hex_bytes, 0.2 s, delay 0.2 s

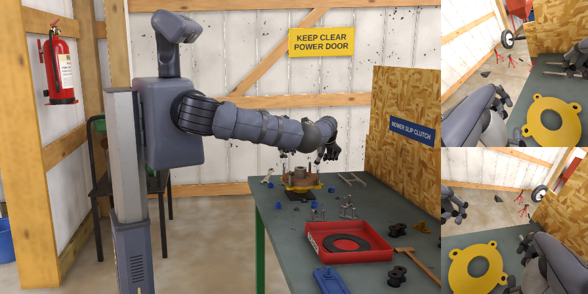R 402 456 1521, -23 96 19, 66 1 75, 27, tips 16 18 107, 16 76 107, 6 43 74, -10 40 66, -21 39 59. L 291 455 1618, 22 95 -20, -66 0 -75, 26, tips 16 -19 106, 17 -75 108, 6 -44 74, -10 -41 65, -22 -39 60. Base. Camera 553, -1 24 97, 100 3 0

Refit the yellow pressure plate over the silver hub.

7D4807870800800800B988008008008008008008008008008008008008008008007D97FD86D800800800BB9800800800800800800800800800800800800800800800800800800
